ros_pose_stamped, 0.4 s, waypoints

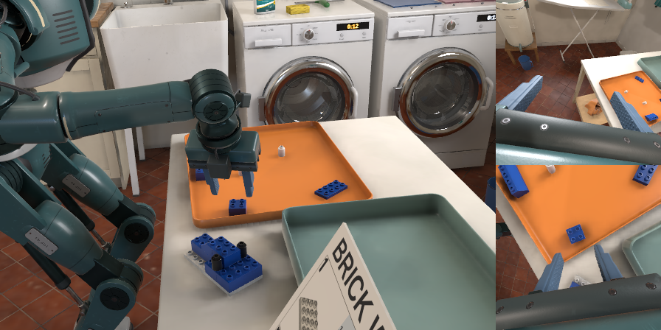R 470 -405 82, 8 36 -93, 97 -22 0, 50. L 442 282 379, 82 -29 -50, -35 -93 -4, 110. Base. Camera 494 -1158 510, 1 89 -46, 100 -3 -5
right_pose: {position: {x: 0.4702, y: -0.4050, z: 0.0817}, orientation: {x: -0.768, y: -0.612, z: -0.147, w: 0.117}}
right_gripper: {position: 0.0504}
left_pose: {position: {x: 0.4416, y: 0.2819, z: 0.3786}, orientation: {x: 0.849, y: -0.165, z: 0.496, w: 0.073}}
left_gripper: {position: 0.1100}
base: {forward: 0.0000, left: 0.0000, turn_left: 0.000}

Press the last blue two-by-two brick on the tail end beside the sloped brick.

right_pose: {position: {x: 0.4775, y: -0.3678, z: 0.0500}, orientation: {x: -0.717, y: -0.675, z: -0.128, w: 0.123}}
left_pose: {position: {x: 0.4416, y: 0.2818, z: 0.3786}, orientation: {x: 0.849, y: -0.165, z: 0.496, w: 0.074}}
